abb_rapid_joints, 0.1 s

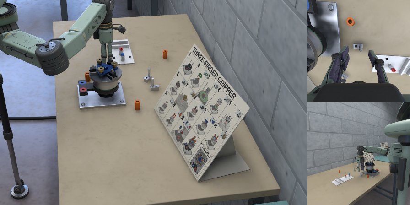R joints 49 97 -76 122 -76 98 56, 612 90 84, 0 0 -100, -32 95 0, 55. Torso joints 619. Base. Camera 923 -1683 1139, -5 81 -58, 100 8 3
MoveAbsJ [48.5,97.4,-75.9,121.8,-76.2,98.0,56.5], vmax, fine, tool0;
g_MoveTo 55.2;
Set_torso [618.7];
Set_base [0.0,0.0,0.0];

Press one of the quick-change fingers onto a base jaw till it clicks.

MoveAbsJ [48.6,97.4,-76.0,121.8,-76.2,97.9,56.6], vmax, fine, tool0;
Set_base [-0.1,0.0,0.0];
